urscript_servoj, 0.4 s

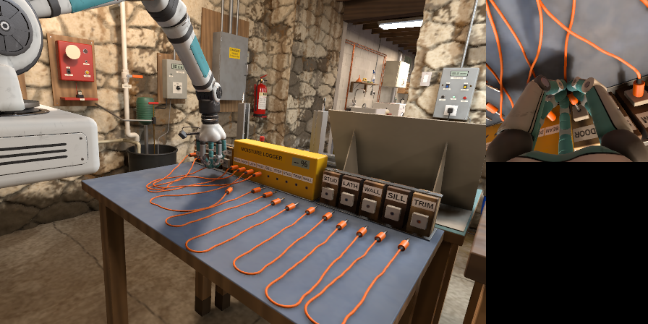R joints -21 55 76 -3 43 11, 682 235 807, 9 0 -100, 97 22 9, 16, tips 0 -14 146, 12 -4 146, 12 13 147, -13 10 146, -8 -3 143. Torso joints 664. Base. Camera 4 -519 1074, 72 65 -24, 68 -74 6
servoj([-0.3726, 0.9686, 1.3293, -0.0472, 0.7557, 0.1877])
rq_move(229)
set_thumb([0.000, -0.014, 0.146])
set_index([0.012, -0.004, 0.146])
set_middle([0.012, 0.013, 0.147])
set_ring([-0.013, 0.010, 0.146])
set_little([-0.008, -0.003, 0.143])
set_torso([0.664])
set_base([0.000, 0.000, 0.0000])

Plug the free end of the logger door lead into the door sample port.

servoj([-0.3650, 0.9997, 1.2651, -0.0457, 0.7868, 0.1783])
rq_move(253)
set_thumb([0.000, -0.009, 0.143])
set_index([0.004, -0.002, 0.141])
set_middle([0.003, 0.004, 0.141])
set_ring([-0.003, 0.005, 0.141])
set_little([-0.004, -0.001, 0.141])
set_base([0.000, 0.000, -0.0001])
